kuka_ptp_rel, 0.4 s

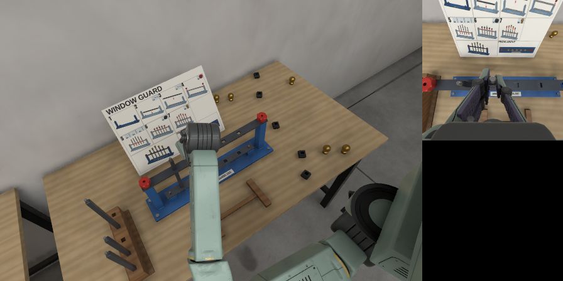R joints -71 91 63 119 93 82 151, 736 46 243, 54 -20 -82, -34 -94 0, 11. Torso joints 596. Base. Camera 350 318 874, 43 -42 -80, -78 -62 -9

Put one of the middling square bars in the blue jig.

PTP_REL {A1 -1.02, A2 -2.29, A3 3.11, A4 2.15, A5 3.02, A6 -1.85, A7 -0.38}
GRIP(0.0)
